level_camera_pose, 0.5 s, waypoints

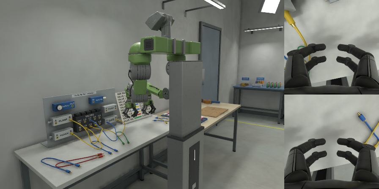R 51 474 1754, 0 100 0, 85 0 53, 26, tips 19 -21 131, 18 21 131, -18 21 131, -18 -21 131. L -111 479 1670, 0 100 0, 88 0 48, 26, tips 18 21 130, 18 -21 130, -18 -21 131, -18 21 131. Base. Camera 578, 0 16 99, 100 2 0
R513618689500600500585500553026t500500500i500500500m500500500r500500500 L472620668500600500588500548026t500500500i500500500m500500500r500500500 B500500500

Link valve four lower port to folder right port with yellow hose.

L473620668500600500588500548026 B472420446
